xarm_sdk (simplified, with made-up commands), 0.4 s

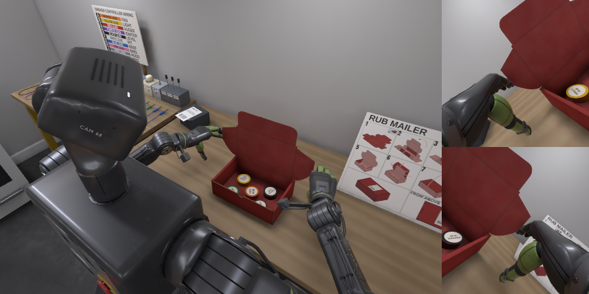R 528 -210 118, 51 18 -84, 79 29 54, 96, tips 15 -12 123, 16 102 125, 4 106 125, -13 107 122, -28 104 103. L 522 191 119, 52 -18 -84, -79 27 -55, 96, tips 15 12 123, 16 -103 125, 4 -106 126, -13 -107 122, -28 -103 103. Base. Camera -103 -349 797, 60 49 -64, 59 -80 -6
right.set_servo_cartesian([527.6, -210.3, 118.0, 147.2, 0.2, 109.9])
right.set_gripper_position(850)
right.move_thumb(15.3, -11.9, 122.8)
right.move_index(16.2, 101.6, 125.2)
right.move_middle(4.1, 106.2, 124.8)
right.move_ring(-12.7, 106.8, 121.6)
right.move_little(-27.9, 103.9, 102.5)
left.set_servo_cartesian([522.0, 190.8, 119.3, -146.8, 0.0, -108.7])
left.set_gripper_position(850)
left.move_thumb(15.4, 11.9, 122.8)
left.move_index(15.9, -102.6, 124.8)
left.move_middle(3.7, -106.3, 125.7)
left.move_ring(-12.7, -106.8, 121.8)
left.move_little(-27.7, -102.6, 103.2)
base.move(0.0, 0.0, 0.0)

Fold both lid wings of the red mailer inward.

right.set_servo_cartesian([499.2, -195.2, 118.6, 147.1, 0.3, 110.9])
right.move_thumb(15.3, -11.6, 122.7)
right.move_index(24.3, 110.3, 121.9)
right.move_middle(4.2, 106.1, 124.8)
right.move_ring(-12.6, 107.3, 121.7)
right.move_little(-27.8, 104.1, 102.6)
left.set_servo_cartesian([493.5, 175.2, 118.8, -146.9, 0.1, -109.6])
left.move_thumb(15.4, 12.1, 122.8)
left.move_index(22.3, -108.6, 122.7)
left.move_middle(3.9, -106.5, 125.7)
left.move_little(-28.1, -104.3, 101.8)
base.move(0.0, -0.1, 0.0)
